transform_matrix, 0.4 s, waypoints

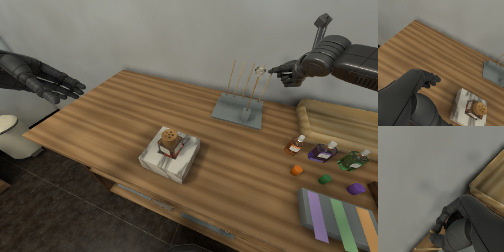R 688 -388 187, 74 39 -55, 22 -91 -35, 0, tips 19 28 125, 20 40 115, 5 34 93, -10 40 66, -21 40 59. L 467 237 269, -13 -75 -64, -92 -15 36, 96, tips 15 12 123, 21 -106 124, 4 -106 125, -13 -107 122, -28 -104 102. Base. Head -4 36. Camera 167 -7 458, 69 -6 -72, -8 -100 1
right matrix: 0.632 0.223 0.742 0.688 -0.135 -0.911 0.389 -0.388 0.763 -0.346 -0.546 0.187; gripper: 0.000; thumb: 0.019 0.028 0.125; index: 0.020 0.040 0.115; middle: 0.005 0.034 0.093; ring: -0.010 0.040 0.066; little: -0.021 0.040 0.059
left matrix: 0.367 -0.921 -0.127 0.467 -0.639 -0.151 -0.754 0.237 0.676 0.358 -0.644 0.269; gripper: 0.096; thumb: 0.015 0.012 0.123; index: 0.021 -0.106 0.124; middle: 0.004 -0.106 0.125; ring: -0.013 -0.107 0.122; little: -0.028 -0.104 0.102
base: 0.000 0.000 0.000
head: -0.077 0.632

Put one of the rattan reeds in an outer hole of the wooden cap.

right matrix: 0.633 0.223 0.741 0.689 -0.135 -0.911 0.389 -0.388 0.762 -0.346 -0.547 0.194; thumb: 0.018 0.031 0.124; index: 0.019 0.036 0.112; middle: 0.005 0.034 0.094
